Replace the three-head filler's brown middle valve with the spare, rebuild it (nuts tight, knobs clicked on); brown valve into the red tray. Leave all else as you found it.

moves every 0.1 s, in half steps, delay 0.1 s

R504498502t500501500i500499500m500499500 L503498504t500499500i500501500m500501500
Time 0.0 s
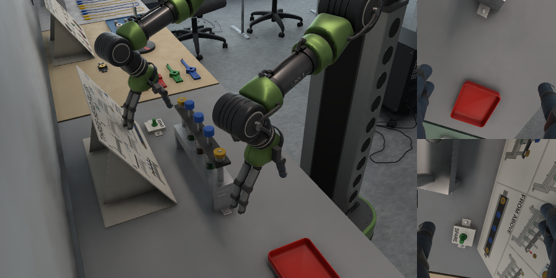C537 R450653489500600500425500434126t500425646i512574647m488574647e498567532 L523653407500600500575500566126t500575645i512426647m488426647e571567449

R498494495492488503500t500509500i500491500m500491500 L492492498498508508500t500491500i500509500m500509500
R490488480480468506500t500512500i500488500m500488500 L472484494500522520500t500488500i500512500m500512500
R483480470469446510500t500511499i500489499m500489499 L453474487498540532500t500489500i500511500m500511500
R481472465461428513500t500510499i500490499m500490499 L441464484497552540500t500489500i500511500m500511500
R485460466460416514500t500511500i500489500m500489500 L435454483493564543500t500489500i500511500m500511500
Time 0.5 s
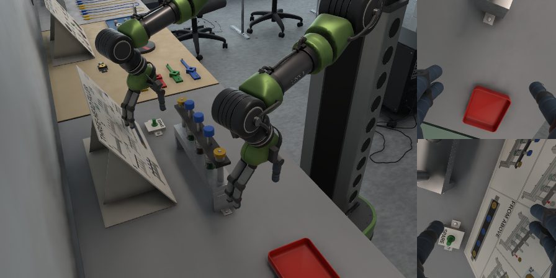C537 R448652486498599490437491423105t500438646i512560647m488560647e500569533 L518651405490600500582508557106t500562646i512439647m488439647e572568450

R489450471464408516500t500512500i500488500m500488500 L434444485490570544500t500489500i500511500m500511500
R496438480470402517500t500512500i500488500m500488500 L438434486489576543500t500489500i500511500m500511500
R502430490476398518500t500512500i500488500m500488500 L445428490485580542500t500489500i500511500m500511500
R508422502481400517500t500512500i500488500m500488500 L457420493483582536500t500489500i500511500m500511500
R513418510488404516500t500512500i500488500m500488500 L467418495481582531500t500489500i500511500m500511500
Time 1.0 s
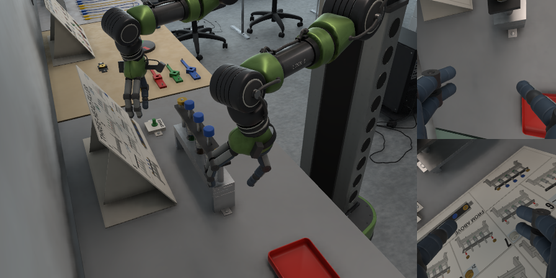C537 R446641480502595468493468405070t500456645i512543647m488543647e507577539 L505640402464593505593535514072t500545646i512456647m488456647e574572453

R517416519493412514500t500512500i500488500m500488500 L480416500479580526500t500489500i500512500m500512500
R519416520497420512500t500505500i500496500m500496500 L490418502478578518500i500507500m500507500
R523418517498430508500t500519495i500485497m500485497 L499422506476574513500t500488497i500509498m500509498
R524420511500438504500t500503500i500497500m500497500 L507424510476570509500t500496500i500504500m500504500
R527426504500444500500t500517495i500486497m500486497 L513430515477566502500t500489497i500509498m500509498
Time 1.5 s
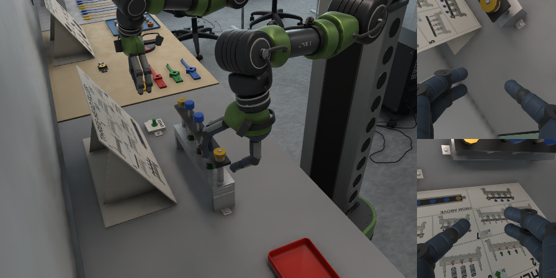C537 R449626483512594467546465418034t500475644i512526645m488526645e513582544 L502625402456588514580546462042t500529645i512470646m488470646e578575457

R531432495499450497500t500495502i500503501m500503501 L517436521478564501500t500476492i500519495m500519495
R537438487496452494500 L519444531479562497500t500494499i500505499m500505499
R543446478495452496500 L520452542482562496500t500510503i500494502m500494502
R550454473495448496500 L520458551483566494500
R558462470494442499500 L519466562483570494500
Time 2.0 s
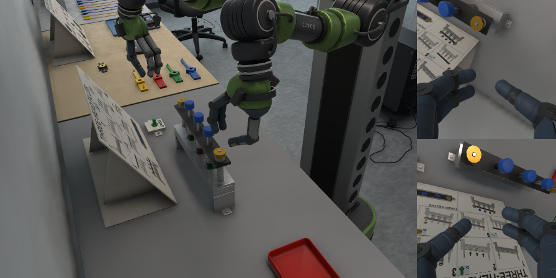C537 R456614481524593472569463438038t500472645i512527646m488527646e514582544 L505614407463591519557538427030t500523644i512476646m488476646e580579461

R563470470494436504500 L518474570481576493500
R567476474494430508500 L519480577479580492500
R569484479496424514500 L519484582477584492500
R569488484497418521500 L521486583476588491500
R567492489499414526500 L522488581476588491500
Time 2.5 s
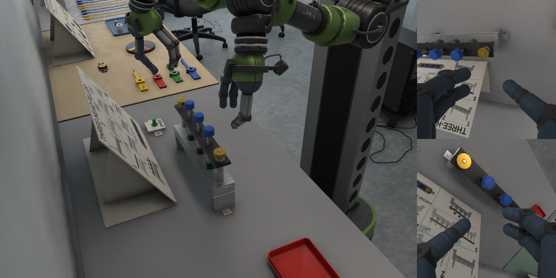C537 R467609476531593482590465474039t500472645i512528646m488528646e518583543 L508610421478595522515525404039t500529645i512472646m488472646e584583469

R562494494500414533500 L522488576474588490500
R555492499501416536500 L521490569472586489500
R549490503502420538500 L522490561469582490500
R541488506504426539500 L519488553471576491500
R535486505505432537500 L516486545472568494500
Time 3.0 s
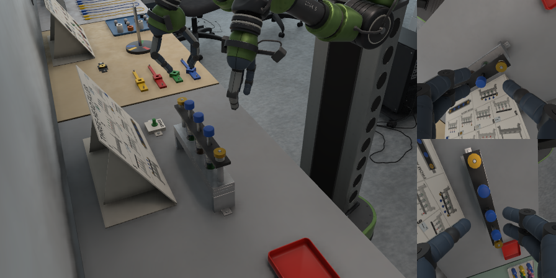C537 R479608476513599497594488531039t500471645i512528646m488528646e530588548 L513608435496599510457507410039t500529645i512472646m488472646e592589479

R524486505503448530500 L513488535478552494500
L508492521486532498500
R508494502 L504496511492516498500
L503498504
R502500501499498502500
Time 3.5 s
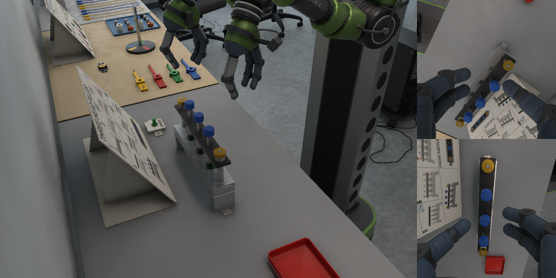C537 R481606476501600500586499552039t500471645i512528646m488528646e534590552 L514606439500600500438500422039t500529645i512472646m488472646e596590482

hold
hold
hold
hold
R504498502
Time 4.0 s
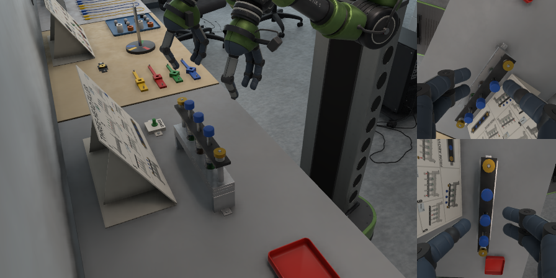C537 R481606476500600500585500552039t500471645i512528646m488528646e534590552 L514606439500600500438500422039t500529645i512472646m488472646e596590483

R503498504 L503498504
hold
R503498504
hold
R504498502
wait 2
B500501498
B503508489
B507520473
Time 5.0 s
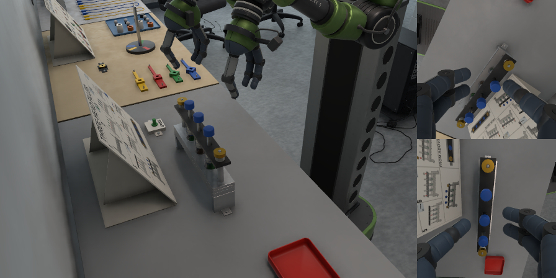C537 R481606476500600500585500552039t500471645i512528646m488528646e534590552 L514606439500600500438500422039t500529645i512472646m488472646e596590483

B513532455
B517542441
B520547434
B520548433
B518543438
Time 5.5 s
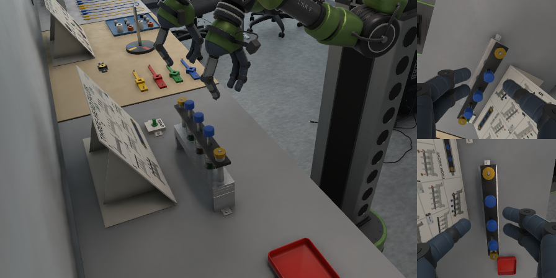C537 R477606479500600500593500536039t500471645i512528646m488528646e543590543 L502606436500600500424500435039t500529645i512472646m488472646e589590463

B514535449
B509523466
B504511484
hold
L503496506500500500500
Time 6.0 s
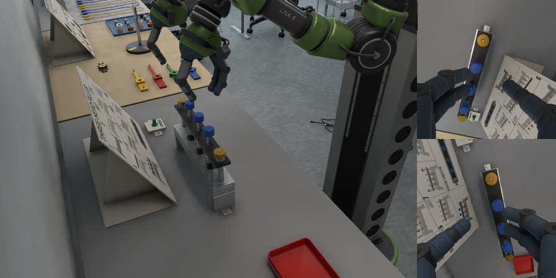C537 R473606482500600500597500523039t500471645i512528646m488528646e547590539 L493606436500600500416500445039t500529645i512472646m488472646e584590453

hold
hold
hold
hold
R502510500e498510500 L502510500e500510500
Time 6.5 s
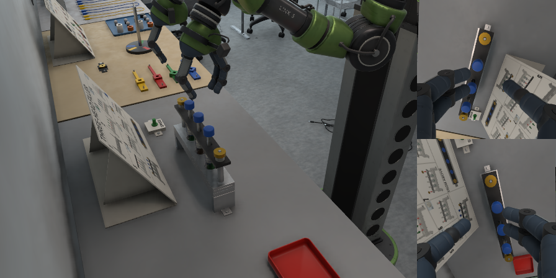C537 R473606483500600500597500523039t500471645i512528646m488528646e547590539 L493606437500600500417500445039t500529645i512472646m488472646e584590453

R503526504e500526500 L503524504e500526500
R503546504e500544500 L503546504e502544500
R504560502e500554500 L504560502e502554500
R502566500e500558500 L502566500e502558500
R502562498e500558500 L502562498e500558500
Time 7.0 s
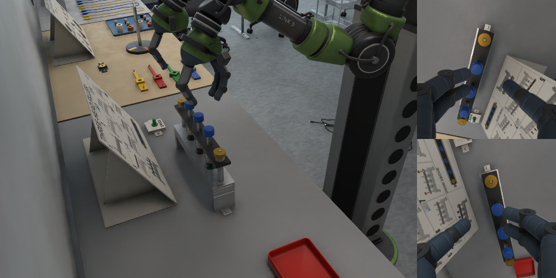C537 R473612483500600500597500523039t500471645i512528646m488528646e547595539 L493611437500600500417500445039t500529645i512472646m488472646e584595453

R502546500e495556495 L502546500e494556499
R502526500
L502510502
hold
hold
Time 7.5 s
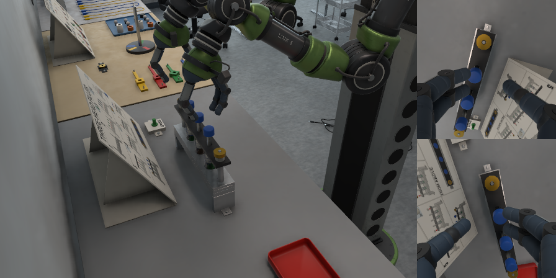C537 R473620483500600500597500523039t500471645i512528646m488528646e547604539 L493620437500600500417500445039t500529645i512472646m488472646e584604453

hold
R515510492 L504510513
R527520481500500498500 L507524527500502498500
R542542471500502498500 L509546541
R547560465500502496500 L510564548502502498500
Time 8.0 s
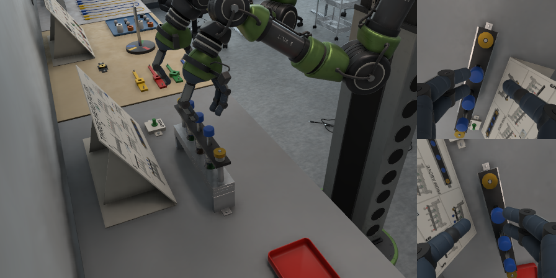C537 R475622481500600500597500523039t500471645i512528646m488528646e548604539 L493622439501600500416501445039t500529645i512472646m488472646e584604454

R540574473 L509576539
R524578483 L507578525
R513568494 L503564512
R504550499 L501548504500500500500
R502530500 L502528502
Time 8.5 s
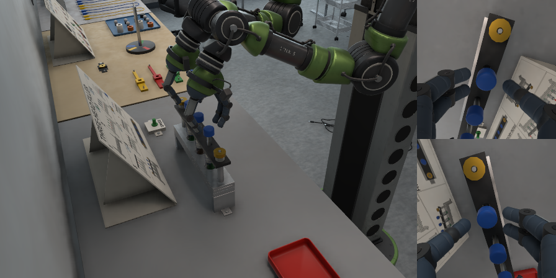C537 R481635477502600501597498522039t500471645i512528646m488528646e552606541 L494635445502600501416502446039t500529645i512472646m488472646e590606455

hold
hold
hold
L502500500
hold
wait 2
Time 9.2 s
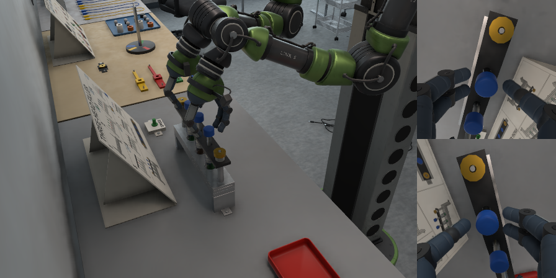C537 R481638477502600500597498522039t500471645i512528646m488528646e553606542 L494638445501600501416502446039t500529645i512472646m488472646e591606455

hold
L500498502
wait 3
R500500502t500504500i500496500m500496500 Lt500496500i500504500m500504500
Rt500505500 Lt500495500i500505500m500505500
Rt500505500i500496500m500496500 L500500500
Rt500505500i500496500m500496500 Lt500495500i500505500m500505500
Rt500505500i500496500m500496500 Lt500495500i500505500m500505500
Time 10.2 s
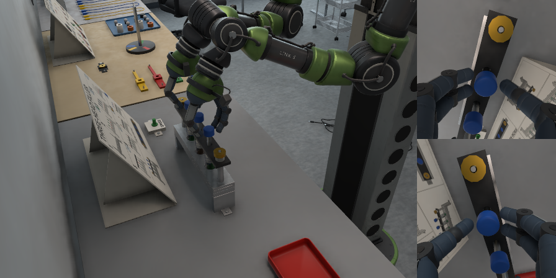C537 R480638477502600500597498522031t500476645i512524646m488524646e553606542 L494638445501600501416502446031t500525645i512476646m488476646e591606455

Rt500505500i500496500m500496500 L502498500i500505500m500505500
Rt500505500i500496500m500496500 Lt500495500i500505500m500505500
Rt500505500i500496500m500496500 Lt500498500i500505500m500505500
Rt500499500i500496500m500501500 Lt500499500i500501500m500501500
Rt500514494i500490497m500489497 Lt500485494i500511496m500511496
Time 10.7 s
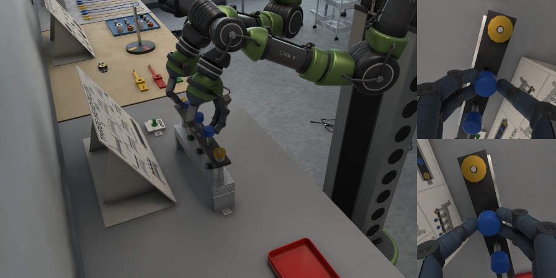C537 R480638477502600500597498522021t500482646i512520647m488520647e553606542 L494638445501600501416502446021t500520646i512482647m488482647e591606455

Rt500529484i500479491m500478491 Lt500470484i500522490m500522490
Rt500534480i500475488m500473488 Lt500462476i500530484m500530484
Rt500531482i500474488 Lt500465478i500530484
Rt500531482i500473488m500472488 Li500531484m500530485
Rt500531481i500473487m500472487
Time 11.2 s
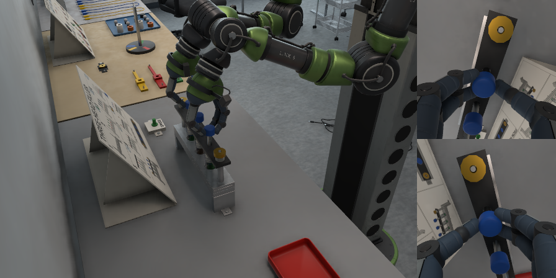C537 R480638477502600500597498522016t500485644i512518646m488519646e553606542 L494638445502600501416502446015t500516643i512483646m488484646e591606455

Rt500532481m500471487
Rt500533480i500472486m500471486
Rm500470486
Rt500534479i500471486
R500494502i500471485m500469485 L502496500
R500480502 L502482500
R502464502 L502466500
R502458500 L500458500
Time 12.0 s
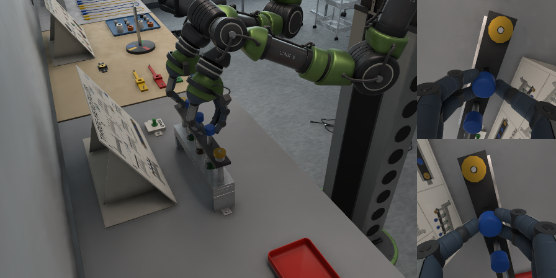C537 R480637477502600500597498522016t500485644i512518646m488519646e553606542 L494637445502600501416502446015t500516643i512483646m488484646e591606455

R502462500 L500462500
R502470500 L500468502
R502472500 L502472502
R502472500 L504472502t500467480m500530484
R502470502 L504470500
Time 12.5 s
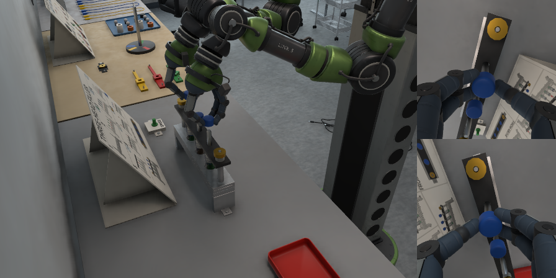C537 R480630477502600500597498522015t500485644i512517646m488519646e551605540 L494631445501600501416502446015t500516643i512483646m488484646e588606455

R502474500 L502474500
hold
hold
hold
hold
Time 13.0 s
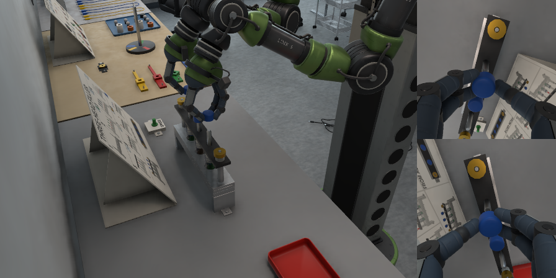C537 R480627477502600500597498522015t500485644i512517646m488519646e550605539 L494627445501600501416502446015t500516643i512483646m488484646e587605455

R503490508500502500500t500531481i500472486m500471486 L507488505t500469482i500529485m500528486
R505484521500506500500t500527486i500477489m500476489 L517482508500496500500t500474487i500525488m500524489
R508498549500516500500t500521490i500481492m500480492 L540492515500486500500t500480491i500521491m500520492
R513522576500524500500t500516494i500485494m500485494 L566514518500474500500t500485495i500516494m500515494
R516552599500532500500t500510497i500490496m500489496 L587544515500464500500t500491498i500511496m500510497
R519570611500536502500t500507499i500493498m500492498 L594568508500458500500t500494499i500508497m500508498
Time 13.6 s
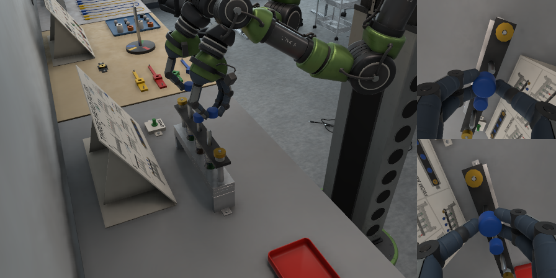C537 R481627482502600500599498516016t500485644i512518646m488519646e552606542 L498626446501600501419502441016t500517644i512483646m488484646e590606456

R518584613502536502500t500506498i500495498m500493498 L590586493500458500500t500494499i500507498m500506498
R519590611502536500500t500506499i500496499m500494499 L581598478500458500500t500494498i500506498m500505498
R517596609502534500500t500505499i500497499m500495499 L569606464500460498500t500495498i500505498m500504498
R515600607500534500500 L560612455500462498500t500495499i500504499m500503499
R515602605500534500500t500505498i500497499m500496498 L549614450498464498500t500496499
